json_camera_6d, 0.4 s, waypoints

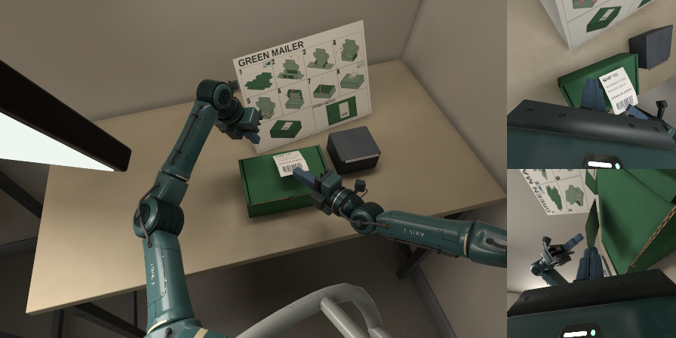R 117 11 869, -66 -47 58, 14 69 71, 0. L 4 -83 919, 45 41 79, 86 5 -51, 0. Base. Camera 857, -7 -57 -82
{"right": {"position": [0.117, 0.011, 0.869], "rotation": [0.736, -0.552, 0.392, 0.137, 0.689, 0.712], "gripper": 0.000}, "left": {"position": [0.004, -0.083, 0.919], "rotation": [0.249, -0.912, 0.327, 0.858, 0.051, -0.511], "gripper": 0.000}, "base": [0.000, 0.000, 0.000]}

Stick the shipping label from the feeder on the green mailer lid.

{"right": {"position": [0.114, 0.025, 0.884], "rotation": [0.774, -0.517, 0.366, 0.127, 0.692, 0.710], "gripper": 0.000}, "left": {"position": [0.052, -0.069, 0.922], "rotation": [0.249, -0.912, 0.327, 0.858, 0.051, -0.512], "gripper": 0.000}, "base": [0.000, 0.000, 0.000]}
